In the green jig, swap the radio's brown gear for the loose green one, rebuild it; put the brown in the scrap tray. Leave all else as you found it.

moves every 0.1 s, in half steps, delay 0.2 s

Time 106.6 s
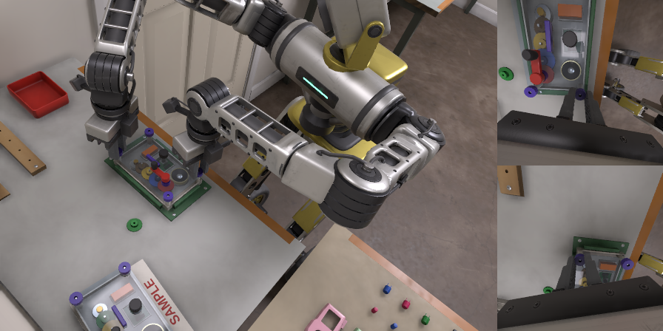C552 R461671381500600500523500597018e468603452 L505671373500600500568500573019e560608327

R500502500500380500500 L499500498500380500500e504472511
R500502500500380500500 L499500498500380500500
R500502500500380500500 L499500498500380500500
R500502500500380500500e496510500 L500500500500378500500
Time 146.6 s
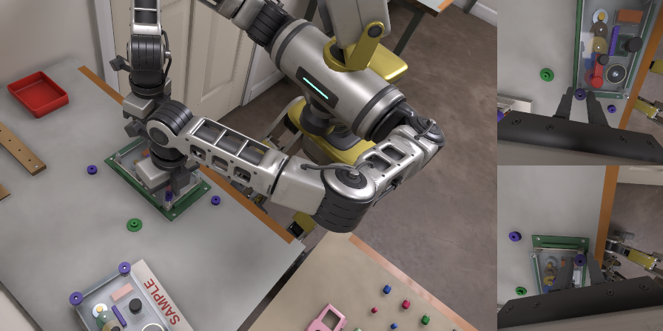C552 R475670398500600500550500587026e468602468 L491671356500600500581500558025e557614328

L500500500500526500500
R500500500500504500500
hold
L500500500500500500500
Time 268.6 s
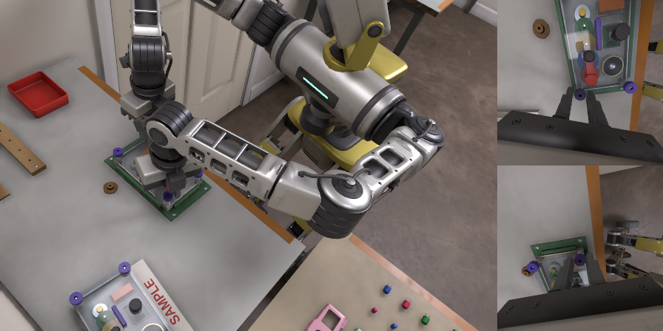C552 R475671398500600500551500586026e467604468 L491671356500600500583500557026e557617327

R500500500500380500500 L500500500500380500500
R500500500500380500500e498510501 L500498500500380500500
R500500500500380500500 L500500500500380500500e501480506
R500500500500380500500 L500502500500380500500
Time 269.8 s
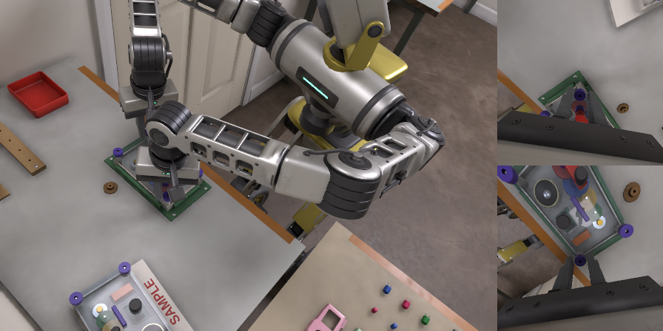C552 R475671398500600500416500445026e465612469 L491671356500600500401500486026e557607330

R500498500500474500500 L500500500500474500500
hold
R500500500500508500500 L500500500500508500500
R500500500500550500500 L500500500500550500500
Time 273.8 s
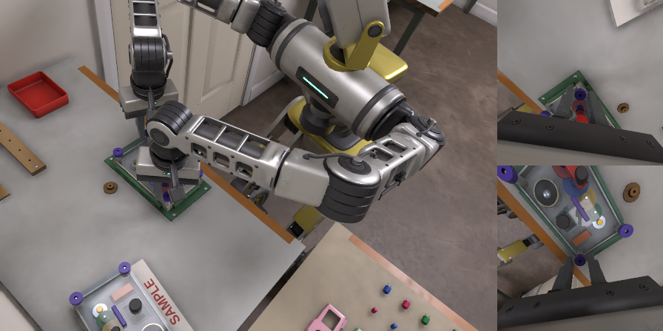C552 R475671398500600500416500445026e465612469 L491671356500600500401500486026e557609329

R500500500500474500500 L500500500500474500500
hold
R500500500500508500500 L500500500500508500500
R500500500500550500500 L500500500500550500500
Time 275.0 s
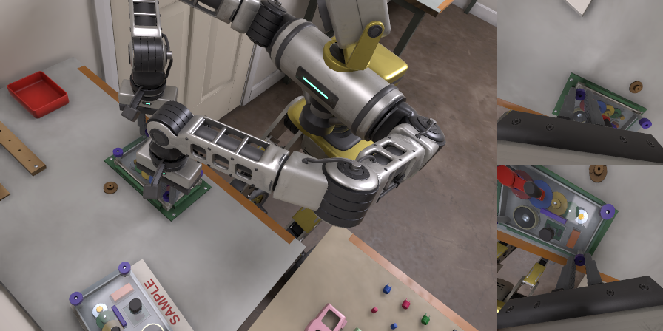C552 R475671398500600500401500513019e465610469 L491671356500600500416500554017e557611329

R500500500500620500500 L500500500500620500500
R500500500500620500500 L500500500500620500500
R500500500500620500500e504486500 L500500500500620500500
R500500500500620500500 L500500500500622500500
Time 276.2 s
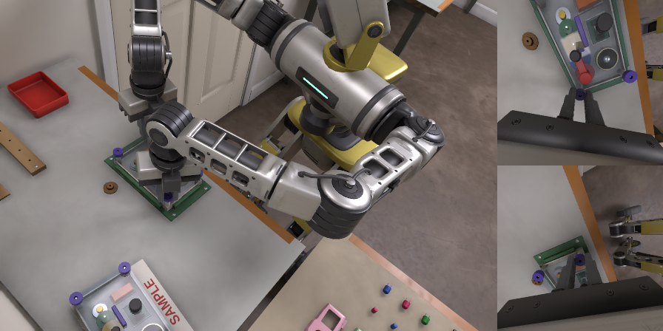C552 R475671398500600500577500563019e468603468 L491671356500600500597500524017e557617327

R500500500500500500507 L501500502500500500508
L500500500
hold
R500502500500492500500 L500500500500492500500
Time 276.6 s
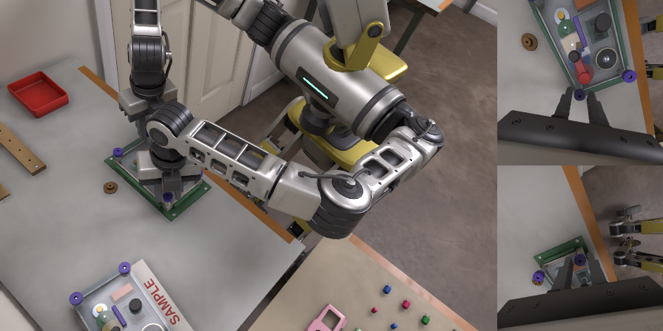C552 R475671398500600500578500563026e468603468 L491671356500600500597500524025e557617327

R500500500500450500500 L500500500500450500500
R500500500500406500500 L500500500500406500500
R500500500500384500500 L500500500500384500500
R500500500500380500500e497508502 L500500500500380500500
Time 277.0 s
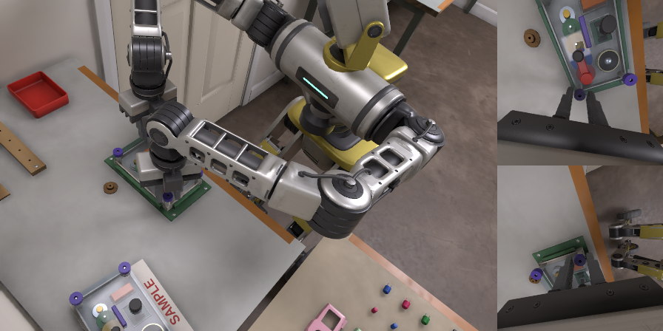C552 R475671398501600500567500574026e467604468 L491671356500600500592500539025e557617327

R500500500500380500500 L500500500500380500500
R500500500500380500500 L500500500500380500500
R500500500500380500500 L500500500500380500500
R500500500498380501500e498508501 L500500500500380500500
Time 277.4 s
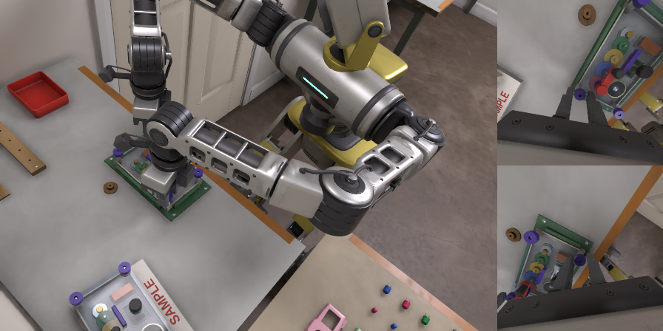C552 R475671398500600500486500599026e466607469 L491671356500600500530500595025e557615328

R500500500500380500500 L500500500500378500500
R500500500500380500500 L500500500500378500500
R500500500500380500500 L500500500500380500500e499480507
R500500500500380500500 L501500502500380500500
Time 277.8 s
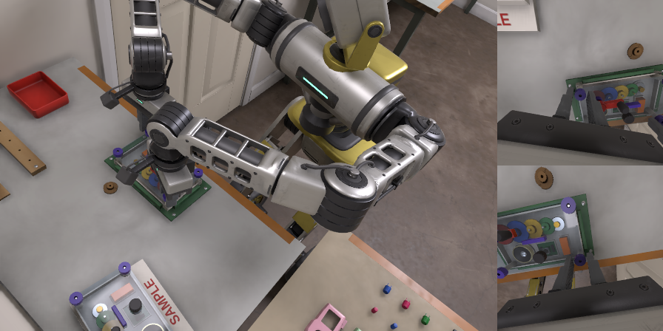C552 R475671398500600500414500551026e466609469 L491671356500600500444500583025e557613328

R500500500500378500500e498506501 L500498500499380498500
R500500500500378500500 L499500498500380500500
R500500500500380500500 L500500500500380500500
R500500500500388500474 L500500500500388500475
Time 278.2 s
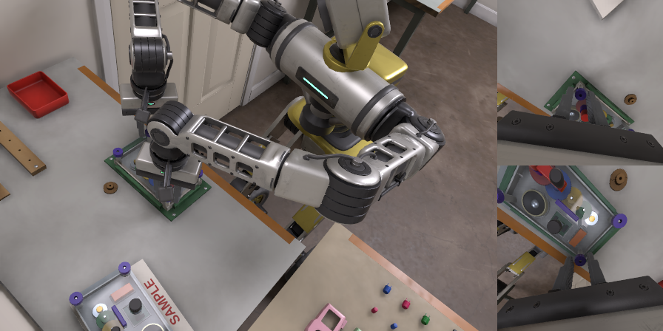C552 R475671398500600500406500465026e465612469 L491671356500600500400500508025e557609329

R500500500500430500500e500502500 L500500500500430500500
R500500500500474500500 L500500500500474500500
hold
R500500500500508500500 L500500500500508500500
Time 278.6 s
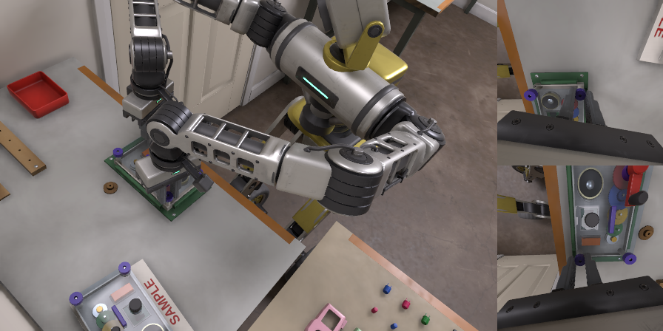C552 R475671398499600500455499411018e464613469 L491671356500600500421500438018e557606331

R500500500500550500500 L500500500500550500500
R500500500500596500500 L500500500500594500500
R500500500500616500500e503488501 L500500500500616500500
R500500500500620500500 L500500500500620500500
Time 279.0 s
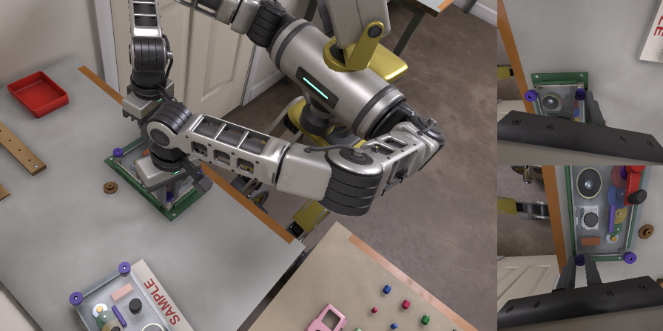C552 R475671398499600500444500417018e465613469 L491671356500600500414500449018e557607330

R500500500500620500500 L500500500500620500500
R500500500500620500500e503488501 L500500500500620500500
R500500500500620500500 L500500500500620500500
R500500500500620500500 L500500500500620500500
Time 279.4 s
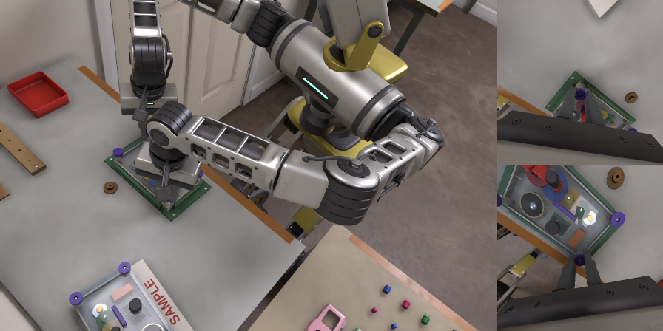C552 R475671398500600500400500490018e465611469 L491671356500600500406500533018e557611329

R500500500500620500500e504486503 L500500500500620500500
R500500500500614500500 L500500500500614500500
R500500500500574500500 L500500500500572500500
R500500500500530500500 L500500500500528500500
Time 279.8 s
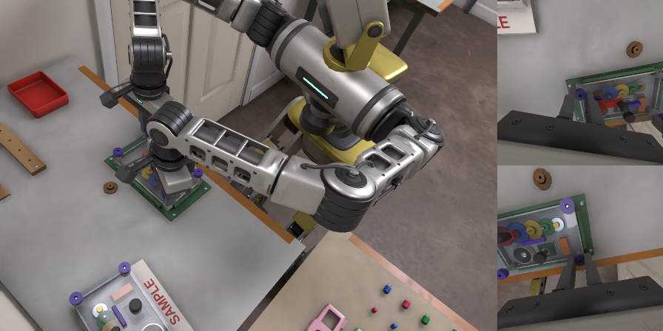C552 R475671398500600500429500570018e466608469 L491671356500600500467500594018e557614328

hold
hold
R500500500500534500500 L500500500500530500500
R500500500500558500500 L500500500500554500500
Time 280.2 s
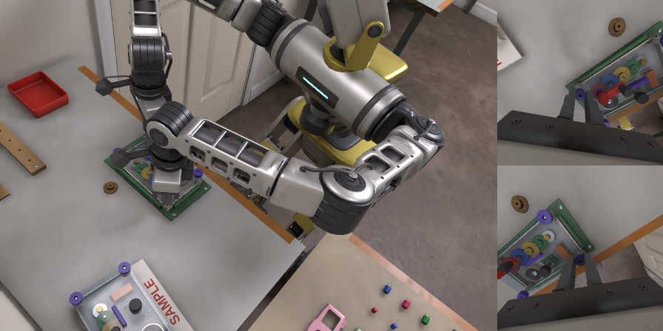C552 R475671398500600500454500589018e466608469 L491671356500600500497500600017e557615328

R500500500500544500500 L500500500500542500500
L500500500500518500500
hold
hold
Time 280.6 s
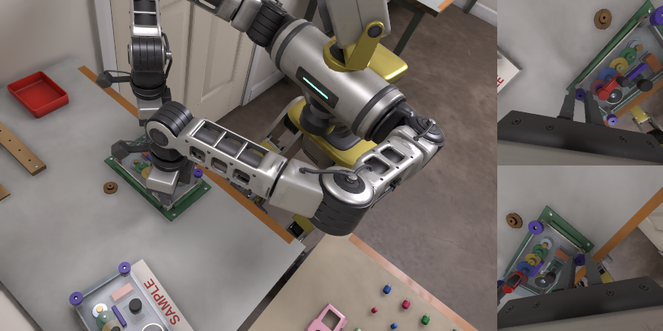C552 R475671398501600500479500598019e466607469 L491671356500600500521500598017e557615328

R500500500501532502510 L501500502500532500500
R500500500501556502507e503488498 L501500502500558500500
R500500500500542500500 L500500500500544500500
L500500500500520500500
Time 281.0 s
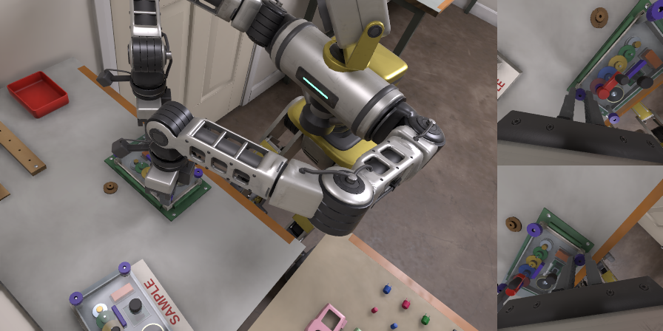C552 R475671398500600500488500599021e466607469 L491671356500600500530500595018e557616327

hold
hold
hold
hold
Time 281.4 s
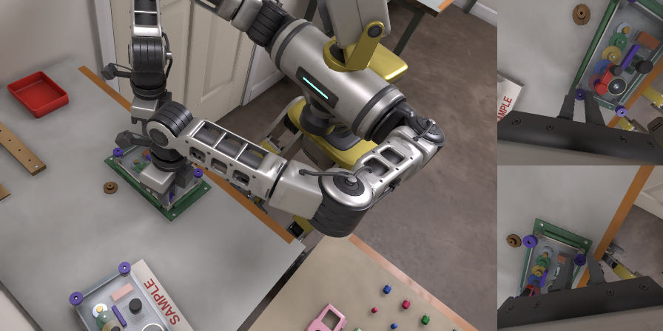C552 R475671398500600500507500600026e467606469 L491671356500600500547500588018e557616327

R500500500500530500500 L501500502500532500500
R500500500500554500500 L501500502500556500500
R500500500500540500500 L501500502500544500500
hold
hold
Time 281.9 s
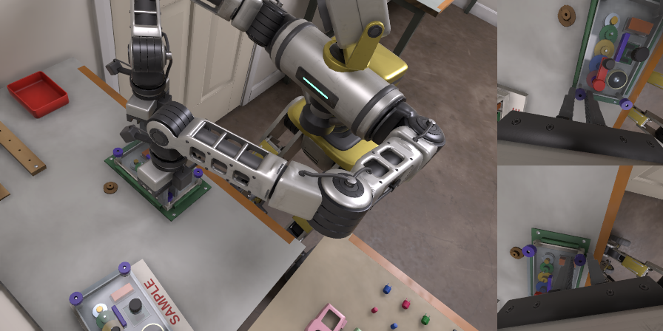C552 R475671398500600500530500595026e467606469 L491671356500600500566500575019e557617327

hold
R500500500500500500503 L501500502500502500510
hold
hold
hold
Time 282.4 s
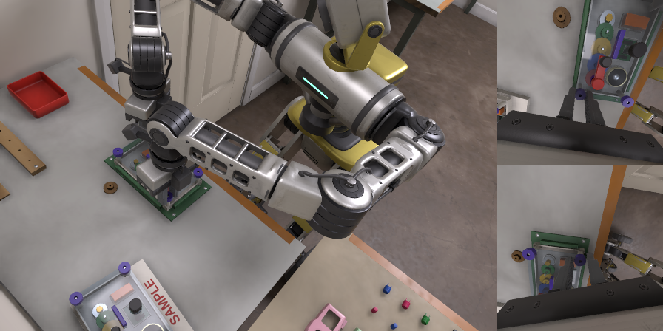C552 R475671398500600500532500595027e467605469 L491671356500600500569500573021e557617327

hold
hold
L499478498
R500496500 L502454499
R498478497500496500500 L510430497
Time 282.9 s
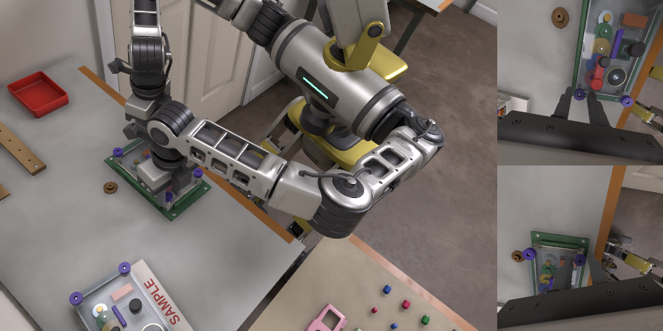C552 R475671398500600500532500595029e467606469 L491671356500600500569500572029e557617327

R494462485500486500495 L523418492500500500540
R478470453500450500500 L553428484502500499540e543460474
R462488420500414500500 L579448477502500499540e565466457
R454498402500398500500 L591462470500500500540
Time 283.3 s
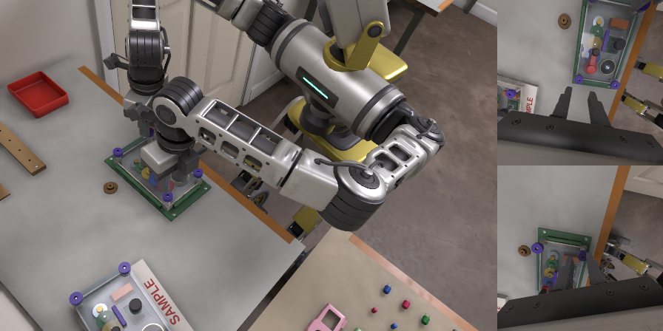C552 R474666395500600500523500597024e467604468 L494656355500600500569500572047e559610327

R453502400498394501500 L594464471500500500539
R454514405498398501500e509522406 L595464472
R459528415500410500500 L590468473
R474538446498442501500 L572476478
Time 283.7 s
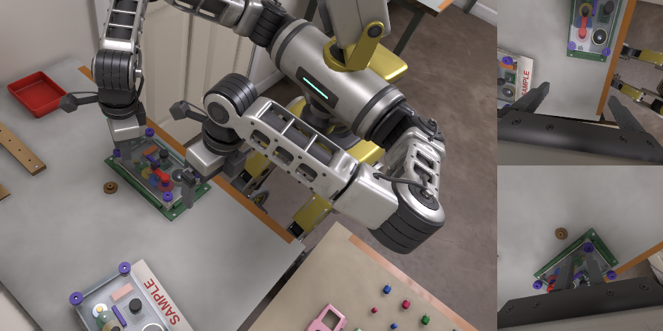C552 R464666375501600500451500587024e467607449 L514647349499600500569501572110e575605317

R487542477498474501500 L549484486
R495528496 L525492495
R499512498
hold
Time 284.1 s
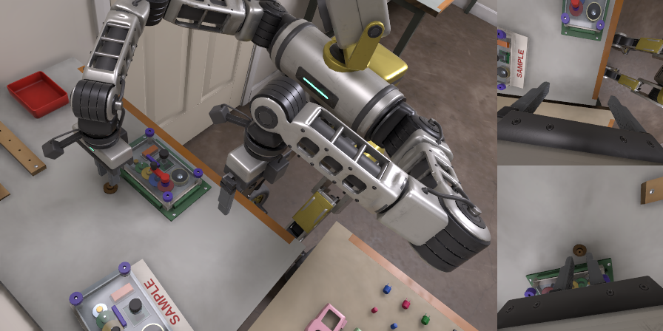C552 R460673365501600501423500564024e468612437 L527642345499600500569501572110e589604311

hold
hold
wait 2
R500516500
R500530500
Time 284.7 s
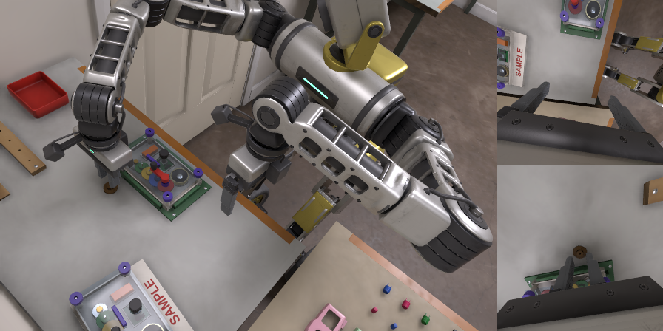C552 R460674365500600500423500564024e468613436 L528642345500600500569500572110e589603311

R500534500
R502526499
R500516500
hold
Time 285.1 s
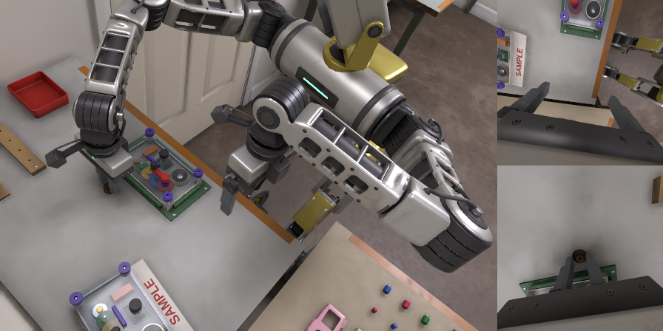C552 R460679365500600500423500564024e468615436 L528642345500600500569500572110e589604311

hold
R500500500500498500476
hold
hold
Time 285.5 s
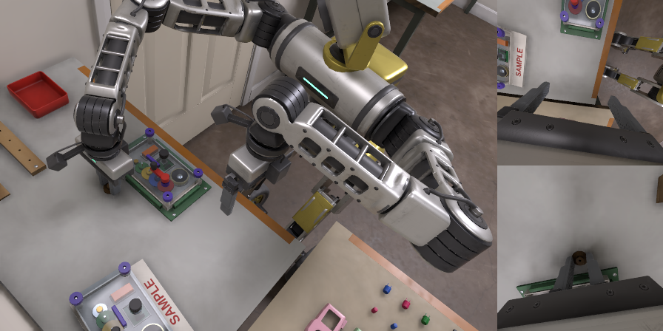C552 R459681365500600500423500564024e468616436 L528642345500600500569500572110e589604311

hold
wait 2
R500478500
R498454501
R490432510500498500500
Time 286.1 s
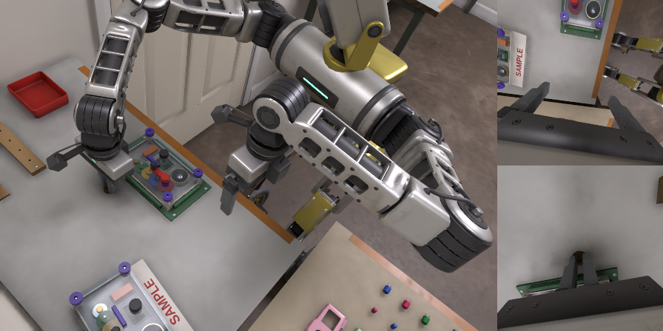C552 R460681365500600500423500564012e468616436 L528642345500600500569500572110e589604311

R479426523500492500500
R457446547500484500500
R438478569500476500500
R429498578500472500500
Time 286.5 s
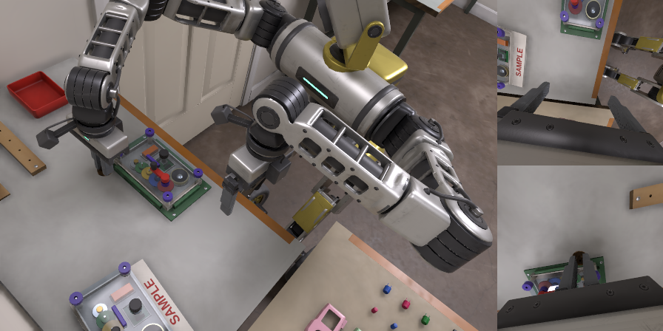C552 R456666369500600500420500560012e468611439 L528642345500600500569500572110e589604311

R428502579500472500500e489502561
R430502580501472502500
R430500580501472502500
R429500578500470500500
